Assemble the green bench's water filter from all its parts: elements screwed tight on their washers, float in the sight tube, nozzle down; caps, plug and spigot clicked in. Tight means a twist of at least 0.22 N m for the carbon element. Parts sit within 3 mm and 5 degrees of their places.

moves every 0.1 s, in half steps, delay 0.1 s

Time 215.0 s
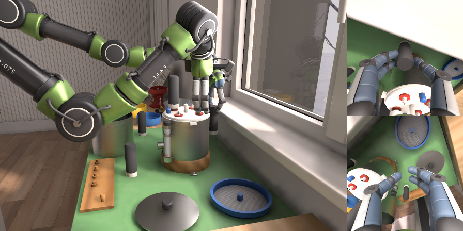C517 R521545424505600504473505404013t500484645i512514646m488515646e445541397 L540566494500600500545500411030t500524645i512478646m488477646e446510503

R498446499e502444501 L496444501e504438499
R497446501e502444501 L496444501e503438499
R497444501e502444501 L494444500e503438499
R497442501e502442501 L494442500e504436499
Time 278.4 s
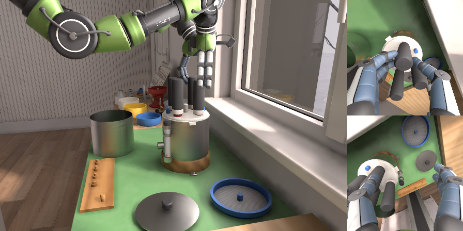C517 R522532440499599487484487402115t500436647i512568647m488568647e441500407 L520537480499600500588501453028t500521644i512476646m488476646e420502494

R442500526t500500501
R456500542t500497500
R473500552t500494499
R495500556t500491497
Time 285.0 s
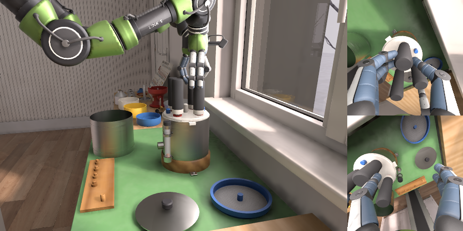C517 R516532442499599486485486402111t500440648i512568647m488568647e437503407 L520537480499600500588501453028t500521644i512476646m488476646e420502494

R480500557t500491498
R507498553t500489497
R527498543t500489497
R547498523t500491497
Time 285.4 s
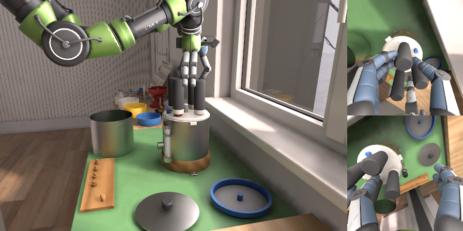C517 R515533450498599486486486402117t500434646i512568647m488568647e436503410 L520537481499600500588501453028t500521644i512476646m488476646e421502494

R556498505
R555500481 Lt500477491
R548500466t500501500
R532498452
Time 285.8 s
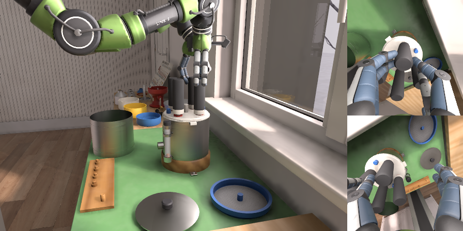C517 R523533451498599486486486402125t500425644i512568647m488568647e442497412 L520537481499600500588501453028t500521644i512476646m488476646e420502494

R514498448t500504501
R488498449t500505502
R470500458t500505502
R469500474t500505502
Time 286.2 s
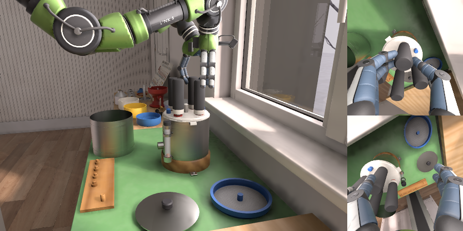C517 R526533443498599486485486402124t500427644i512568647m488568647e444496409 L520537481499600500588501453028t500521644i512476646m488476646e420502494

Rt500505502
hold
hold
hold
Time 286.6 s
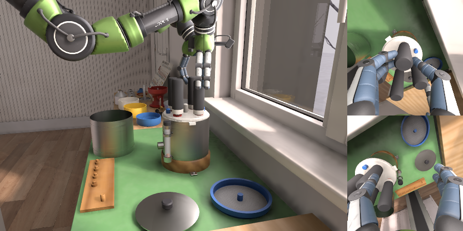C517 R523533440498599486485486402118t500433646i512568647m488568647e441499407 L520537480499600500588501453028t500521644i512476646m488476646e420502494

hold
R477498505t500498499
R458498511
R445500525t500497499
R446498538t500494498
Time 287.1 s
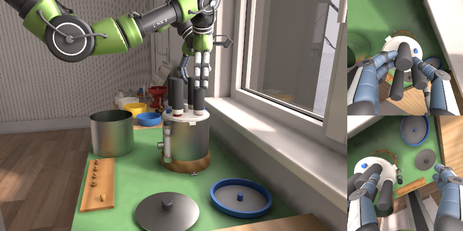C517 R521533440498599486485486402115t500436647i512568647m488568647e440501407 L520537480499600500588501453028t500521644i512476646m488476646e420502494

R463498553t500492498
R481498559t500489497
R509498554t500488497
R530498542t500491497
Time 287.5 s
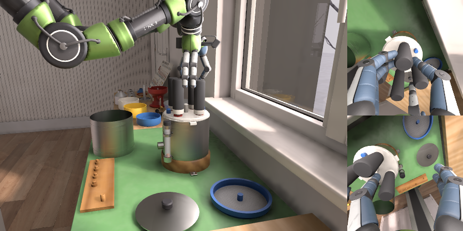C517 R514533447498599486486486402117t500434647i512568647m488568647e436503409 L520537481499600500588501453028t500521644i512476646m488476646e420502494

R545498522t500495498
R554498502t500502500
R555498481t500505502
R549498464
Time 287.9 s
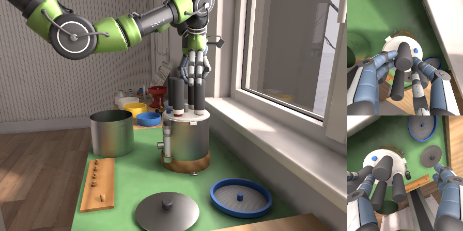C517 R520533452498599486486486402125t500426644i512568647m488568647e441498412 L520537481499600500588501453028t500521644i512476646m488476646e420502494

R534498452t500505502
R515500446t500506502
R488500449t500507502
R466500456
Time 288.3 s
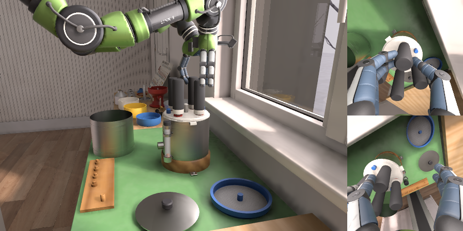C517 R527532445498599486485486402122t500429645i512568647m488568647e444496409 L520537481499600500588501453028t500521644i512476646m488476646e420502494

R449500476t500505501
R438500495
R438500521t500500499
R444498538t500497499
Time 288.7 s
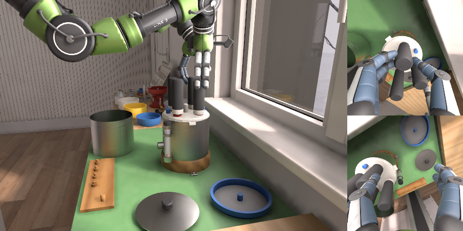C517 R521533440498599486485486402114t500436647i512568647m488568647e440501407 L520537481499600500588501453028t500521644i512476646m488476646e420502494

R463498551t500494499
R482500557t500490498
R509498554t500489498
R529498544t500491497
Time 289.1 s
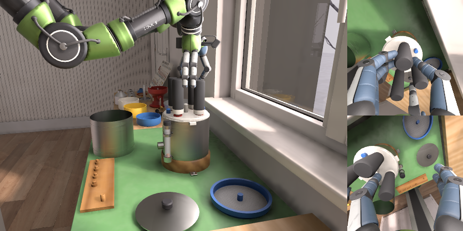C517 R514533448498599486486486402116t500435647i512568647m488568647e436503410 L520537481499600500588500453028t500521644i512476646m488476646e420502494

R547498523t500493498
R556498503t500496498
R555498481
R548498466t500501500
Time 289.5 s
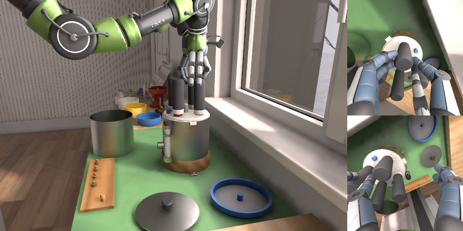C517 R521533452498599486486486402125t500426644i512568647m488568647e442497412 L520537481499600500588500453028t500521644i512476646m488476646e420502494

R531498454t500503501
R514498448t500504502
R488500449t500505502
R468500457t500505502
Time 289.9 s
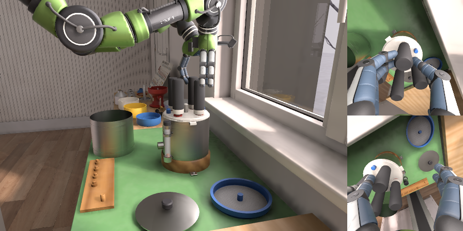C517 R527532446498599486485486402125t500426644i512568647m488568647e445495410 L520537481499600500588501453028t500521644i512476646m488476646e420502494

R448500467t500505502
R435500473t500504501
R422500481t500503501
R419498484t500500499
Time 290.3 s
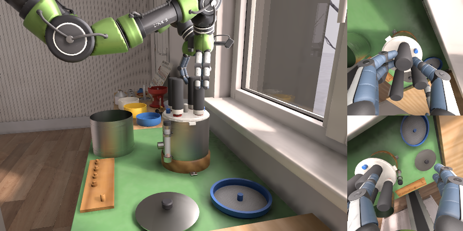C517 R521533439498599486484486402119t500432646i512568647m488568647e439501406 L520537481499600500588501453028t500521644i512476646m488476646e420502494

R419500489t500499500
R420500491
R426500500t500498500
R430500507
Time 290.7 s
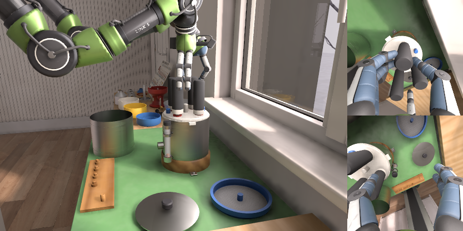C517 R508533437499599487485486402119t500432646i512568647m488568647e430509404 L520537481499600500588501453028t500521644i512476646m488476646e420502494

R439500523
R446500538t500496498 Lt500478492i500521493
R465498551t500494498
R486500559t500490497
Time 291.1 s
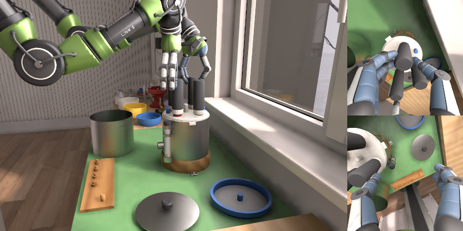C517 R497533439498599486485486402112t500439648i512568647m488568647e422513404 L520537481499600500588501453028t500521644i512476646m488476646e420502494

R511500555t500488496
R531498545t500488496
R548498525 L496508499500500500500
R555498506t500495498
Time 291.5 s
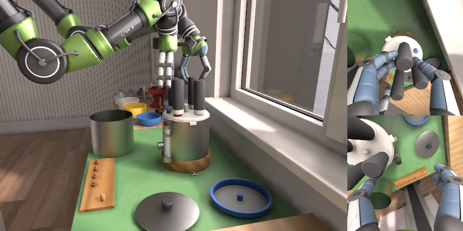C517 R497533447498599486486486402122t500429645i512568647m488568647e424512407 L520537481500600500588500453028t500522645i512477646m488476646e420502494

R554498485t500501500
R545498467t500505502
R530498456
R512500449t500506502
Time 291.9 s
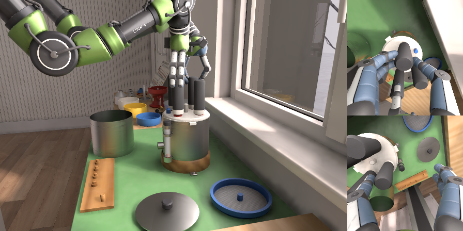C517 R507532445498599486486486402125t500426644i512568647m488568647e431507408 L520537481500600500588500453028t500522645i512477646m488476646e420502494

R488500449t500507503
R468500457t500508503
R450500474
R438500495t500505501 L497508501
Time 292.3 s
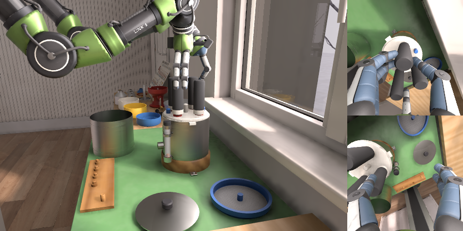C517 R506532438499599487484486402119t500432646i512568647m488568647e428510404 L520537481500600500588500453028t500522645i512477646m488476646e420502494

R438500519
R447500537t500498499
R466500549t500495499
R485500556t500492498
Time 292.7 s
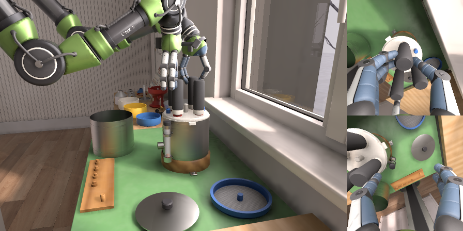C517 R498532439498599486485486402111t500440648i512568647m488568647e422513404 L520537481500600500588500453028t500522645i512477646m488476646e420502494

R509500554t500488497
R528498546t500487496
R546498527t500487496
R554498508
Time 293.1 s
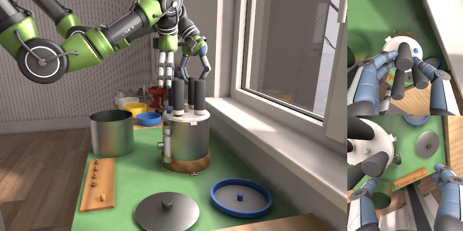C517 R498533447498599486486486402120t500431645i512568647m488568647e425510408 L520537481500600500588500453028t500522645i512477646m488476646e420502494

R552498484t500497499
R545500467t500503501
R530498456t500505502
R512500449t500506502
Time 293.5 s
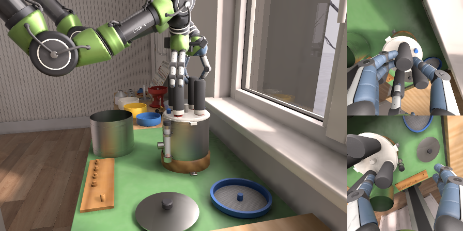C517 R507533445498599486486486402125t500425644i512568647m488568647e431507407 L520537481500600500588500453028t500522645i512477646m488476646e420502494

R487500451t500507503
R470500458t500508503
R468500472t500509503
hold
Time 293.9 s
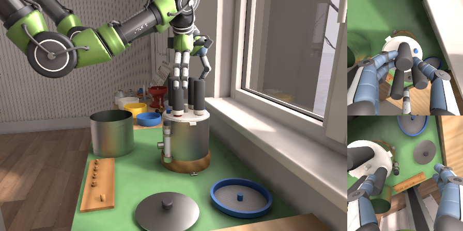C517 R507532439499599487484486402122t500429645i512568647m488568647e429509405 L520537480500600500588500453028t500522645i512477646m488476646e420502494

hold
Rt500501500
Rt500500499
Rt500498499
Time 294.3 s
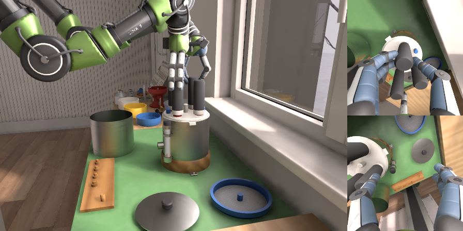C517 R505533437498599486485486402115t500436647i512568647m488568647e427510404 L520537480500600500588500453028t500522645i512477646m488476646e420502494

R487498502t500497499
R468498506t500496499
R454498516t500496499
R447500530t500494499
R457500544t500493498
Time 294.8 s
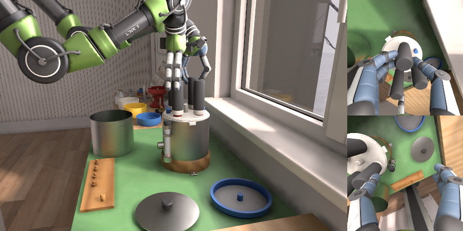C517 R500533437498599486485486402114t500437647i512568647m488568647e424512404 L520537480500600500588500453028t500522645i512477646m488476646e420502494

R475500555t500490497
R497500558t500487496
R522500552t500486496
R539498535t500489496
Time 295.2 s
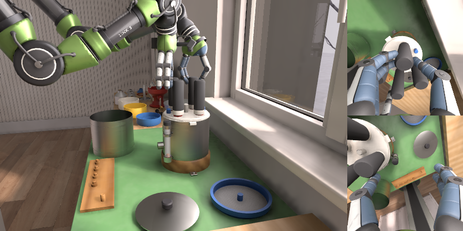C517 R496533444498599486486486402116t500434647i512568647m488568647e422513406 L520537481500600500588500453028t500522645i512477646m488477646e420502494

R552498516 Lt500476491i500519493
R551498493t500503501
R549498475t500506502
R537498460t500506502
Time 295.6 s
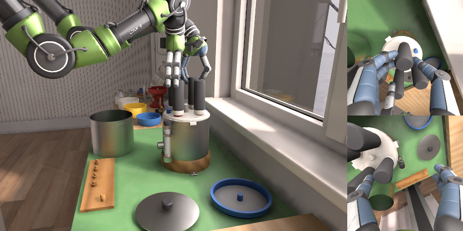C517 R503533448498599486486486402126t500425643i512568647m488568647e428509409 L520537481500600500588500453028t500522645i512477646m488476646e420502494

R522500450t500506502
R501500449t500507502
R479500452
R457500466t500508503
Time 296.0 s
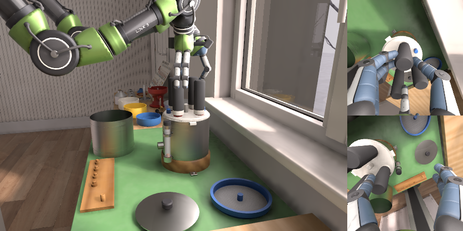C517 R508533441498599486485486402124t500427644i512568647m488568647e431508406 L520537481500600500588500453028t500522645i512477646m488476646e420502494

R442500484
R438500508
R441500528
R455500544t500496499
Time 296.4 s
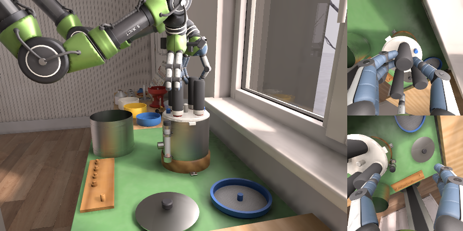C517 R501533437499599486484486402113t500438648i512568647m488568647e424512404 L520537481500600500588500453028t500522645i512477646m488476646e420502494

R473500554t500493498
R495498556t500490497
R518498551t500487496
R538498537t500487496
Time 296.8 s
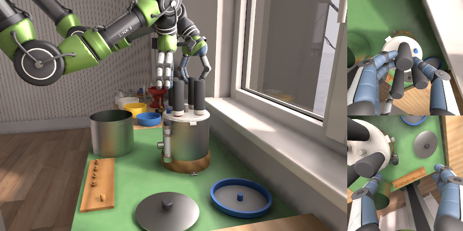C517 R496533444498599486486486402111t500439648i512568647m488568647e422513406 L520537481500600500588500453028t500522645i512477646m488476646e420502494

R554498517t500489497
R554498496t500494498
R549498475t500501500
R537498460t500504501
